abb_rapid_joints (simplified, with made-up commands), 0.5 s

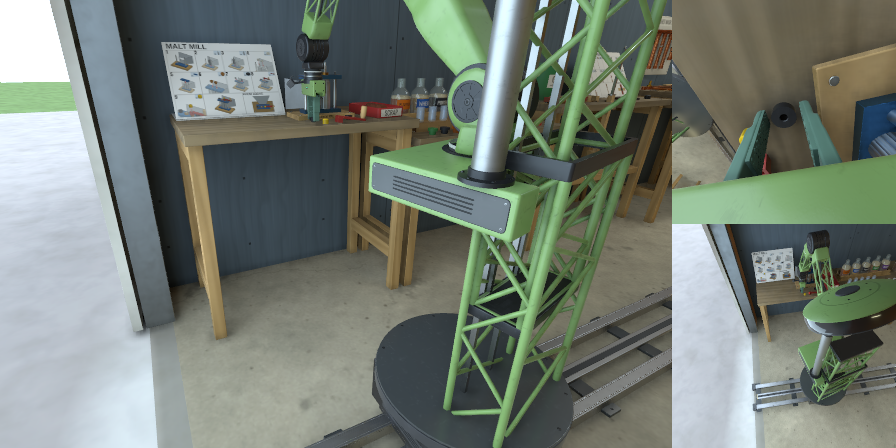R joints 7 41 112 0 27 -83, 792 -87 806, 0 0 -100, 97 -23 0, 40. Torso joints 561. Base. Camera -367 773 1018, 70 -59 -40, -64 -77 1
MoveAbsJ [6.7,40.6,112.0,-0.4,27.3,-82.9], v10, fine, tool0;
g_MoveTo 39.6;
Set_torso [560.5];
Set_base [0.0,0.0,0.0];

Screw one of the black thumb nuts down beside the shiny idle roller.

g_MoveTo 0.0;
Set_base [0.1,0.2,0.0];
